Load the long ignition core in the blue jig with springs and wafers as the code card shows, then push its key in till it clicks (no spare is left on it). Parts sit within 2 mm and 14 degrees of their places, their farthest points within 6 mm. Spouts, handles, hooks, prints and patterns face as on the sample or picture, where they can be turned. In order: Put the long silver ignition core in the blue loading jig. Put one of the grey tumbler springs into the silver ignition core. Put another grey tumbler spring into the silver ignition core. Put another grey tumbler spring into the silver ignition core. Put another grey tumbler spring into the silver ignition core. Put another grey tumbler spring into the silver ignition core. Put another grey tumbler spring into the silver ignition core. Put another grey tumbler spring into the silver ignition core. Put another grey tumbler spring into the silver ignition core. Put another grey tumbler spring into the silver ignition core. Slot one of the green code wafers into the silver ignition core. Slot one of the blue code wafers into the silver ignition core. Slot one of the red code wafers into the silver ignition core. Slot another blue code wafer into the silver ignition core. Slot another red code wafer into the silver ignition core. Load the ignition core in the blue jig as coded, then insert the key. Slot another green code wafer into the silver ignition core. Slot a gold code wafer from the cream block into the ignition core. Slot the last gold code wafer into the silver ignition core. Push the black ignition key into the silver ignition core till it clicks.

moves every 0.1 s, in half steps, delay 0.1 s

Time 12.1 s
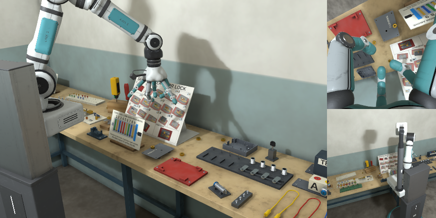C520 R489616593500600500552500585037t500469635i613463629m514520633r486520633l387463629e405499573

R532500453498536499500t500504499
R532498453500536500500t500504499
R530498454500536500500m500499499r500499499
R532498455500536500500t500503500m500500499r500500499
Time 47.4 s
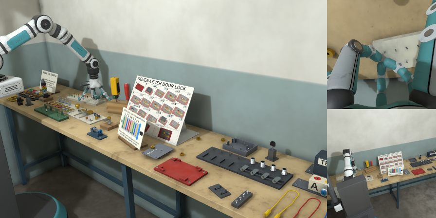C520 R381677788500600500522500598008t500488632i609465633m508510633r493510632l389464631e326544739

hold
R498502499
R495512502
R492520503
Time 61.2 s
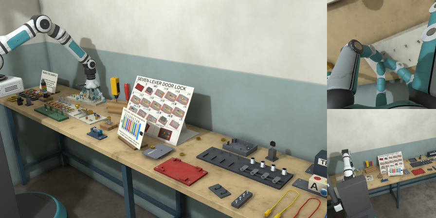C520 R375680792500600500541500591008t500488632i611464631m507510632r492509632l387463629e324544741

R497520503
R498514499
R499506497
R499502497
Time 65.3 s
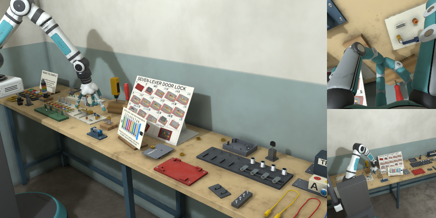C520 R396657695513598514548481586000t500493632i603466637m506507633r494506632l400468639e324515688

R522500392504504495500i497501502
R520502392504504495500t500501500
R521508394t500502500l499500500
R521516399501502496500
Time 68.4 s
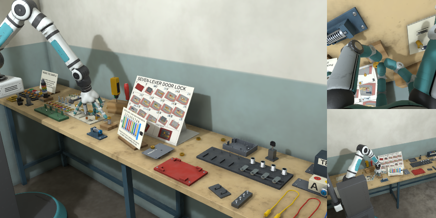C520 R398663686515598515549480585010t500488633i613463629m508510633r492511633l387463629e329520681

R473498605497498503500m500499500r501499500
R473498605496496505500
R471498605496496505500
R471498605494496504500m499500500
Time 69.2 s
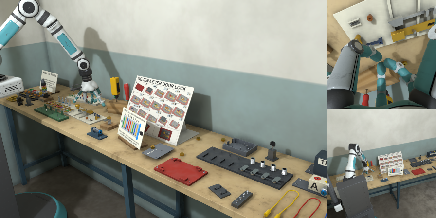C520 R387663730508599508546489588009t500488633i613463629m507510633r493510633l387463629e325519707

R473498605497496503500
R473498605497498503500
R474498604496498505500
R474502604498496506500
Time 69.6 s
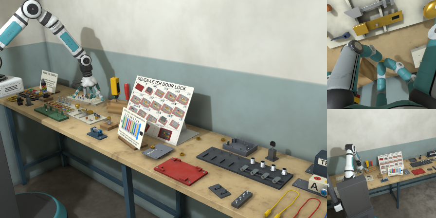C520 R381663756505600504544494590009t500488633i613463629m507510633r493510633l387463629e322522719

R474506604499496504500
R473510599499498504500
R476516594499498504500
R480526578499498502500
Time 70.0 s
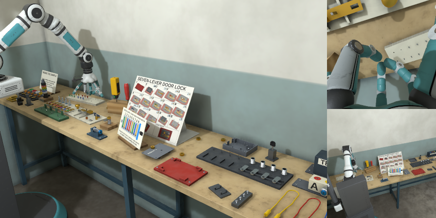C520 R376664776502600502542498591009t500488633i613463629m507510633r493510633l387463629e320529731

R484532562499498502500
R489536543
R494538526
R495532513
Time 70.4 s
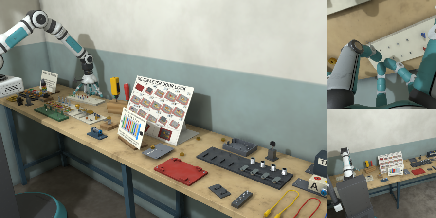C520 R372672793500600500541500591009t500488633i613463629m507510633r493510633l387463629e320538740

R498522506
R499512502
hold
hold
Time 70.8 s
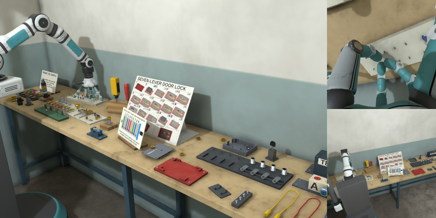C520 R371677795500600500541500591009t500488633i613463629m507510633r493510633l387463629e321542743

hold
hold
R500498496
R500498494
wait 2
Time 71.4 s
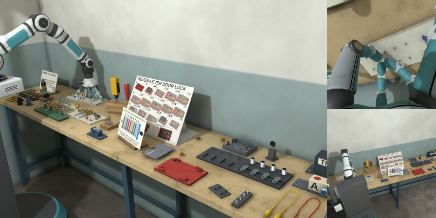C520 R371677795500600500541500591009t500488633i613463629m507510633r493510633l387463629e321542742

hold
R497506501
R494514504
R491522505
R494524504
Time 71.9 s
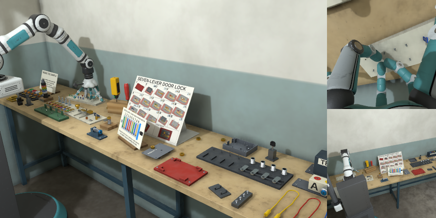C520 R371679795500600500541500591009t500488633i613463629m507510633r493510633l387463629e322543743

R497520503
R498514499
hold
R499502497
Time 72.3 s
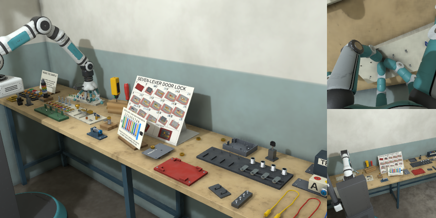C520 R370683796500600500541500591008t500488633i613463629m507510633r493510633l387463629e322546745

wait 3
Rt500499500
hold
hold
Rt500504500m497497500r503497500
hold
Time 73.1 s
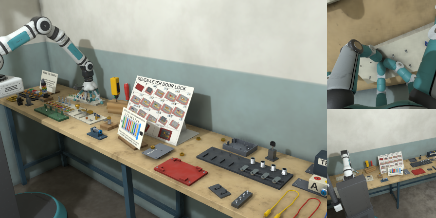C520 R370684796500600500541500591008t500488632i613463629m507509632r493509632l387463629e322546745

Rt500504500m497497500r503497500
Rt500504500m496496501r504496501
Rt500499500m495496502r504496501
Rt500501499m498500499r502500499
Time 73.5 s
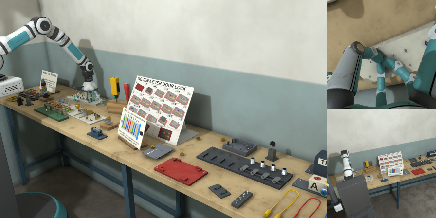C520 R370683796500600501541499591001t500492633i613463629m507506633r494506633l387463629e322546745

Rt500507494i498501502m495497494r505496494l502501502
Rt500512490i496501504m492494489r508493489l505502504
Rt500513488i494502505m491491488r509490488l507502506
Rt500512489i494502505m490492489r509491489l506502505
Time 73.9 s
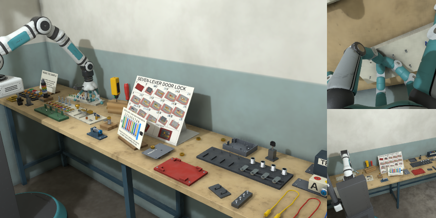C520 R370684796500600500541500591000t500493631i611464630m507504632r494505632l389464631e322546745

R499498497i494502505l506502505
R499494497t500512490i494502505l506502505
Ri494502504m490492490r509491490l506502504
Rt500510492i494502504m491493491r508492491l505501503
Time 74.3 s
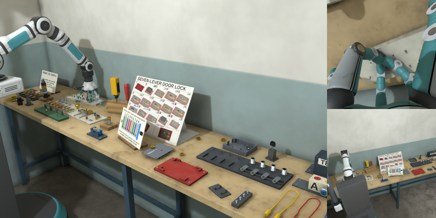C520 R370683796500600500541500591000t500494631i604466636m507504632r494505632l397467637e322546745

Ri494502504l503501502
Ri493502504l505501503
Ri493502504r508491490
R499492497i494502503m490492490l503501502
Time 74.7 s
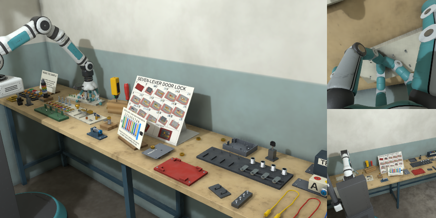C520 R370683796500600500541500591000t500494631i596469641m507504632r494505632l402468641e322546745

R499486497i495502502l502501501
R500474494
R502464490t500510491m490491489r509490489
R507448477l501500500
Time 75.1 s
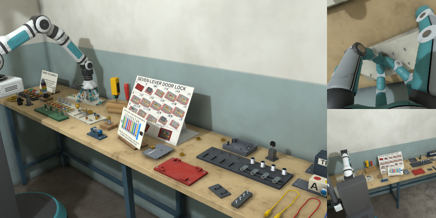C520 R370680796500600500541500591000t500494631i589471645m507504632r494505632l406469643e321544744

R510438459t500511491l502501501
R515438435501502498500m489491488r509490488
R520450413501502496500l502501501
R525466400503502497500
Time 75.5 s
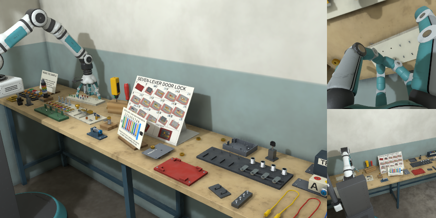C520 R372669787501600501542499591000t500494632i589471645m507504632r494505632l408470644e320533737

R525478394503502497500
R526488392503502497500
R526494392503502497500l502500500
R526498392503504497500
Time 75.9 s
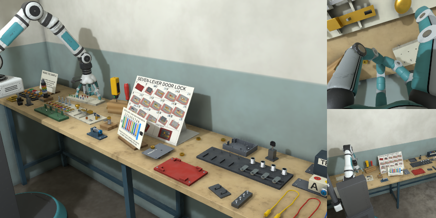C520 R377663765503600504543495590000t500494632i589471645m507504632r494505632l409471645e321524724

R525498394504504495500
R525498394504504495500
R524498391504504495500
R524498391504504495500
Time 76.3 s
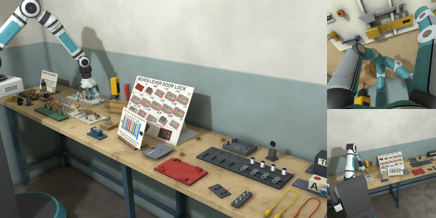C520 R383663742506600507545491589000t500494632i589471645m507504632r494505632l411471645e323520712

R526498392504502495500
R525500394504502495500
R525500394504504495500
R523498393503504497500
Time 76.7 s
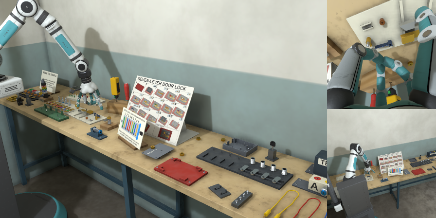C520 R389663719510599511547486587000t500494632i589471645m507504632r494505632l411471645e326518699

R524498391504504495500t500510492m489490487r510489487
R524498391504504495500
R523500393504504495500
R523500393
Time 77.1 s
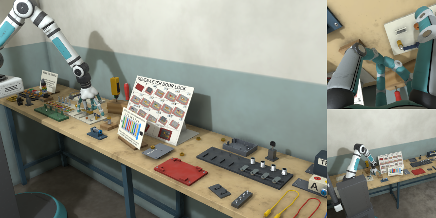C520 R395663696513598514549481585000t500494632i589471645m507504632r494505632l411471645e328518686

R525498394503502497500
R524500396504502495500
R523504395503504497500
R522508403501504496500
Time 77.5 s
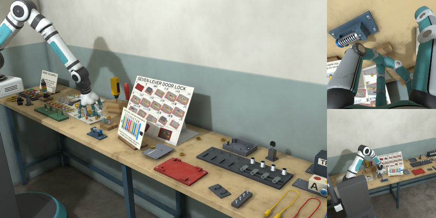C520 R401664673516597517549477584000t500494632i589471645m507504632r494505632l411471645e330522674

R519516415501502496500
R513528441
R508540469
R506540491
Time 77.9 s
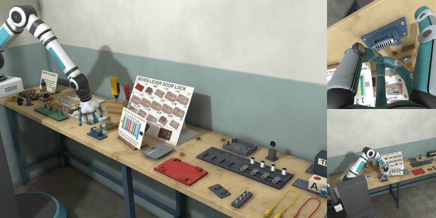C520 R405667655518597519550475582000t500494632i589471645m507504632r494505632l411471645e333528663

R504532501
R501518503
R499504502t500509493m488490486
hold
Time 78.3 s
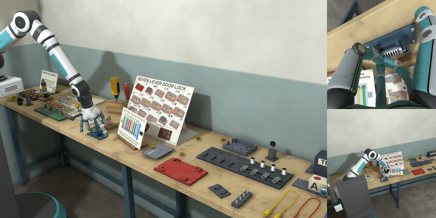C520 R406674654518597519550475583000t500494632i589471645m507504632r494505632l411471645e337533662

hold
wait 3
R497498503
hold
hold
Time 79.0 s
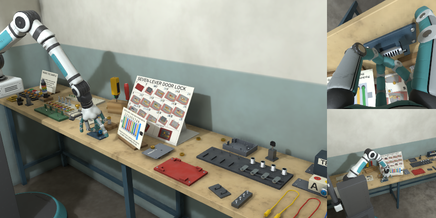C520 R406675654518597518550475583000t500494632i589471645m507504632r494505632l411471645e336533662

R499502502
R499506502
R499506502
R499504502
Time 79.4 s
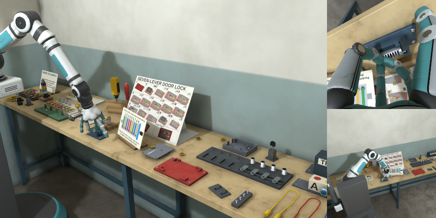C520 R406676654518597518550475583000t500494632i589471645m507504632r494505632l411471645e337533662

R499504502
R499504502
hold
Rt500508494m487490485r511489486
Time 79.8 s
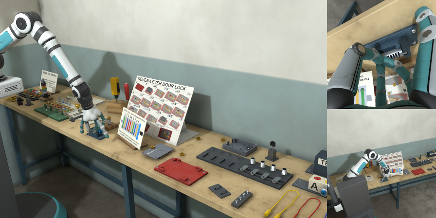C520 R406677654518597518550475583000t500494632i589471645m507504632r494505632l411471645e337534662

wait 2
R500498500
Rt500506496m491492489r508492490
Rt500502499m496497497r503497497
Rt500499500m500501500r500501500
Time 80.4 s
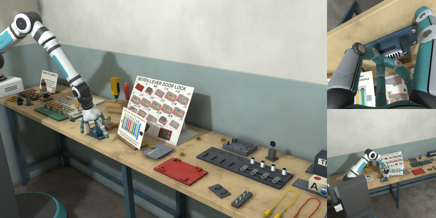C520 R407677654518597518550475583000t500494632i589471645m507504632r494505632l411471645e337534662

hold
Rt500499500m501501500r499501500
Rt500497500i504499498m501503500r498502500l496499498
Rt500496500m502504500r497504500
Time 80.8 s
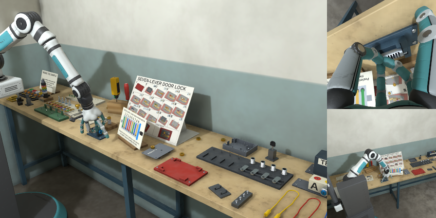C520 R407677654518597518550475583000t500493632i589471645m507504632r494506632l411471645e337534662

Rm502504500
Ri502499499m501502500
Rt500499500r498502501
R497496501
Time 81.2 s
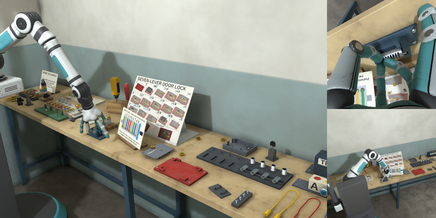C520 R407677654518597518550475583007t500489632i593470643m509508632r492509632l408470643e337534662

R496488499
R497478497i505498498r501500500l495498497
R499470497i510497494m499501500r502499500l487496493
R500470500t500499501i512496492m498501501l488496492
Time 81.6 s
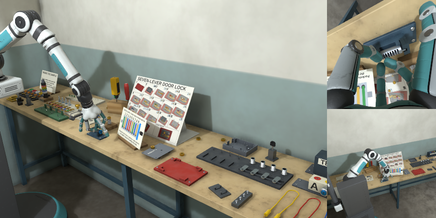C520 R407674654518597518550475583009t500489632i596469641m509508632r491510632l405469641e336533662

R504474501i512496491l489497492
R504482501i509497493l491497493
R502490501i507498495
Rm500501500l496499497
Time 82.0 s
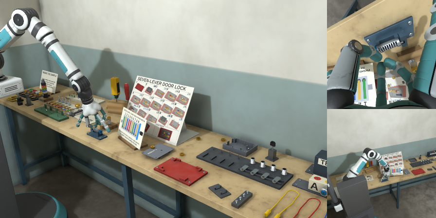C520 R407669654518597518550475583008t500488633i609464632m508509633r492510632l390464631e335530663

hold
Ri501500499l499500499
R497496501i502499498
R497486507
R495478517
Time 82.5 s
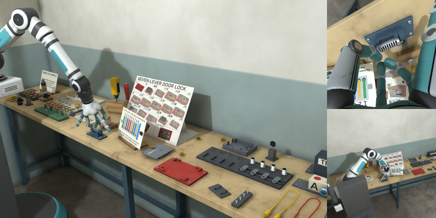C520 R407669654518597518550475583008t500488633i611464631m508510633r492510632l388464630e334530663

R491478538500504500500l498499498
R490482558501508503500
R486484578500510504500
R485488591500512506500
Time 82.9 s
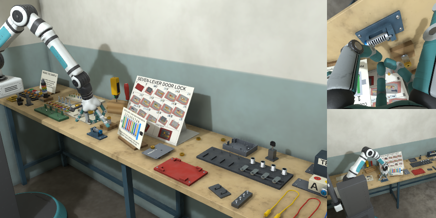C520 R406665661518597518553475581008t500488633i613463629m508510633r492510632l388463630e332526668

R483492601500516506500
R482496605500518506500
R481498607500520506500
R481498607499520508500
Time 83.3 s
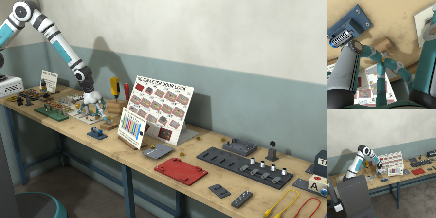C520 R403663683515598516563478575008t500488633i613463629m508510633r492510632l387463629e331522679

R481498607499520508500
R482498605500522506500
R482498605500524506500
R482496605499524508500
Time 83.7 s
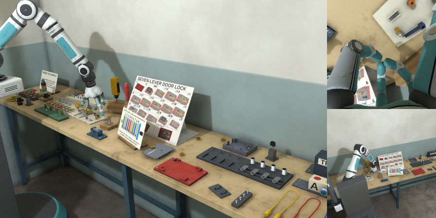C520 R399663706512599512575483564008t500488633i613463629m508510633r492510632l387463629e330521692

R482498605499524508500
R482498605498524506500
R482498605498524506500
R480498604500524506500
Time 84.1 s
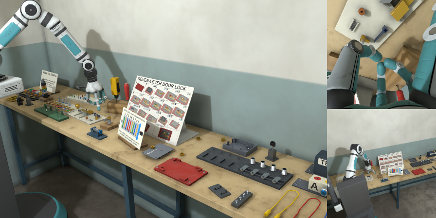C520 R396663729509599508586488550008t500488633i613463629m508510633r492510632l387463629e329522704

R480498604500522506500
R482498605498522506500
R482498605498522506500
R482498605498522506500
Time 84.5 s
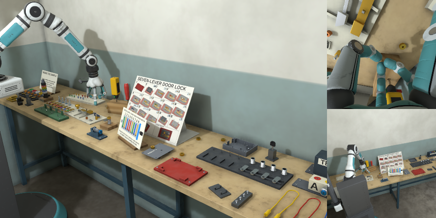C520 R392663749506600506593493536008t500488633i613463629m508510633r492510632l387463629e327526717

R483502603498520506500
R483506601498518506500
R485512597499516504500
R485516591499514502500
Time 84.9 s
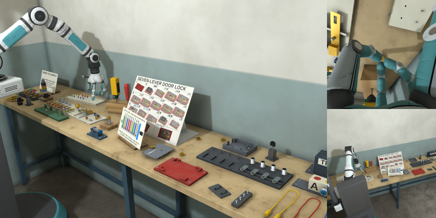C520 R388664774502600502598498520008t500488633i613463629m508510633r492510632l387463629e326533729

R487524577499512502500
R489532560499510502500
R493538540
R495538524
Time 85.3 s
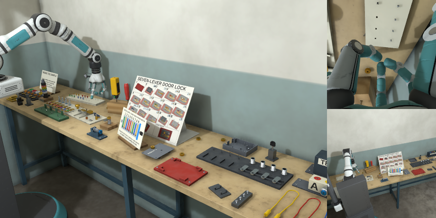C520 R385670791500600500599500510008t500488633i613463629m508510633r492510632l387463629e326543738

R497530512
R498520506
R499510502
hold
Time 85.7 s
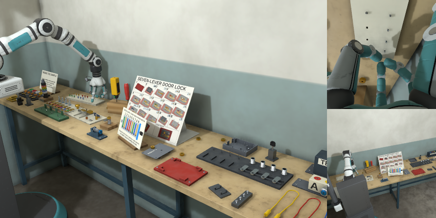C520 R384677795500600500600500510008t500488633i613463629m508510633r492510632l387463629e327549741

hold
R499498497
hold
hold
R499498497
R500498496
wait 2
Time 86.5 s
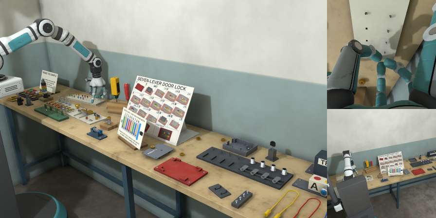C520 R384677795500600500600500510008t500488633i613463629m508510633r492510632l387463629e327549742

hold
R501506503
R501514507
R501522507
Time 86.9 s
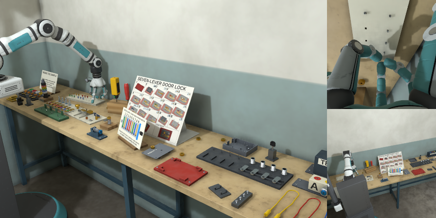C520 R385678796500600500600500510008t500488633i613463629m508510633r492510632l387463629e327550742

R500524504
R499520502
R500514500
R501506498
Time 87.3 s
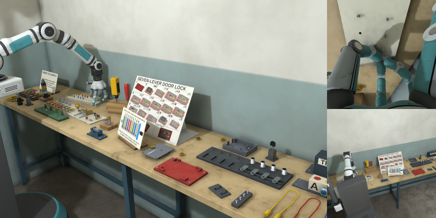C520 R385683797500600500600500510008t500488633i613463629m508510633r492510632l387463629e328554743

R499502497
Rm499500500
hold
Rt500501500m499499500r501499500
Rt500505500m497497500r503497500
hold
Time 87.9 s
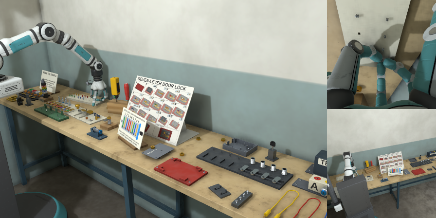C520 R385684797500600500600500510006t500489632i613463629m507509632r493509632l387463629e328555743

Rt500504500m497497500r503497500
Rt500504500m496496501r504496501
Rt500499500m496496502r501501500
Rt500504496i499501501m497497496r504498496l501501501
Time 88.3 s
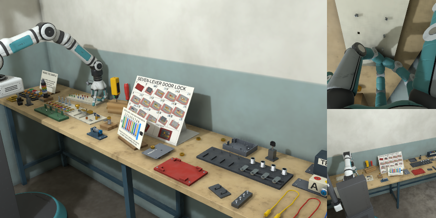C520 R385683797500600500600500510000t500493633i613463629m506506634r494505634l387463629e328555743

Rt500510490i496502504m494494491r507494491l504502504
Rt500514487i493502506m493491488r509490489l507502506
R499498497t500513489r508491491l508502506
R499494497i494502505r508490491l507502505
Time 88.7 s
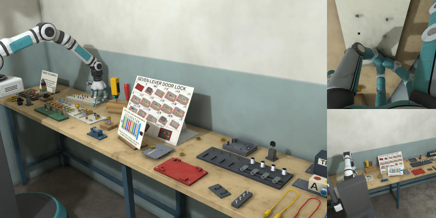C520 R385684797500600500600500510000t500494631i608465633m505505632r494506632l393465634e328555743

Ri494502505l506502505
Ri494502505l506502504
Ri495502504l506502504
Ri497501502r507490491l502501501
